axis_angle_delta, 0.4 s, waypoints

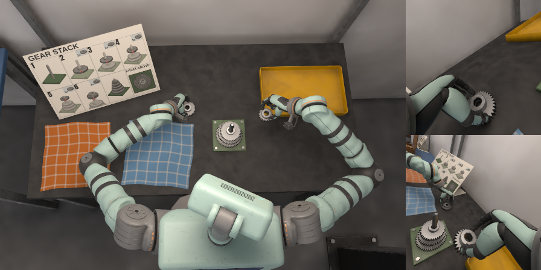R 452 -196 199, -17 29 -94, 87 50 0, 20, tips 13 17 105, 14 62 106, 6 38 53. L 542 89 23, -5 -34 -94, -98 18 -1, 29, tips 13 -11 105, 13 -68 106, 6 -37 54. Base. Camera 43 64 1399, 27 -3 -96, -3 -100 2

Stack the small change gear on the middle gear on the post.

right position: 0.0 0.0 0.0; gripper: 0.5; thumb: 0.3 3.4 -1.3; index: 0.4 -3.4 -1.4; middle: 0.0 0.0 0.1
left position: 0.0 0.0 0.0; gripper: 3.6; thumb: -0.1 0.5 0.0; index: -0.1 -0.4 0.0; middle: 0.0 0.0 0.8
base: 0.0 0.0 0.0
